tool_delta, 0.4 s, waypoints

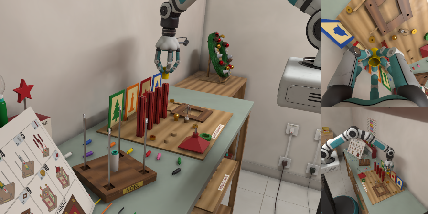R 44 308 1356, -1 100 1, -40 0 -92, 24, tips 0 -21 146, 19 -6 146, 12 16 146, -12 16 146, -19 -6 147. Base. Camera 526, 2 34 94, 100 -6 0

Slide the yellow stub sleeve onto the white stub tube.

R521640465499501500485t500504498i492503496m496494496r504493496l507503496 B500500500
